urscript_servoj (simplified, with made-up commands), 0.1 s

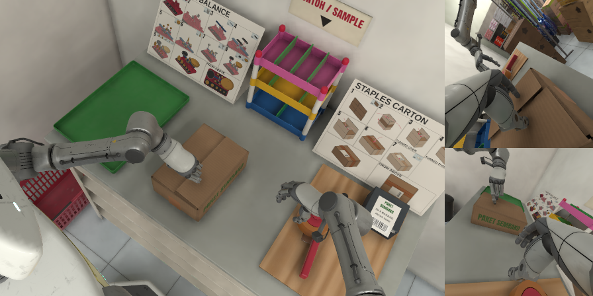R joints 47 55 -64 88 112 -43 -50, 615 -211 965, -9 19 -98, 32 94 16, 54, tips 12 13 134, 25 84 136, 6 84 135, -11 85 131. L joints 12 29 -36 116 46 -63 -46, 514 87 943, 32 -6 -95, -4 100 -8, 30, tips 13 -18 134, 16 -83 135, 7 -47 80, -11 -43 71. Torso joints 927. Base. Camera 123 -284 2024, 42 28 -86, 64 -76 6
right: servoj([0.8277, 0.9539, -1.1147, 1.5379, 1.9487, -0.7510, -0.8764])
right: rq_move(121)
right: set_thumb([0.012, 0.013, 0.134])
right: set_index([0.025, 0.084, 0.136])
right: set_middle([0.006, 0.084, 0.135])
right: set_ring([-0.011, 0.085, 0.131])
left: servoj([0.2135, 0.5053, -0.6329, 2.0307, 0.8020, -1.0956, -0.8046])
left: rq_move(181)
left: set_thumb([0.013, -0.018, 0.134])
left: set_index([0.016, -0.083, 0.135])
left: set_middle([0.007, -0.047, 0.080])
left: set_ring([-0.011, -0.043, 0.071])
set_torso([0.927])
set_base([0.000, 0.000, 0.0000])

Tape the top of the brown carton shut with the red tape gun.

right: servoj([0.8150, 0.9643, -1.0975, 1.4563, 1.9922, -0.9050, -1.1318])
right: rq_move(147)
right: set_thumb([0.012, 0.019, 0.133])
right: set_index([0.025, 0.079, 0.135])
right: set_middle([0.006, 0.082, 0.135])
right: set_ring([-0.011, 0.084, 0.131])
left: servoj([0.2133, 0.5048, -0.6348, 2.0139, 0.8102, -1.0858, -0.8179])
left: rq_move(175)
left: set_thumb([0.013, -0.017, 0.135])
left: set_index([0.016, -0.084, 0.136])
left: set_ring([-0.011, -0.044, 0.071])
set_base([0.000, 0.000, 0.0003])
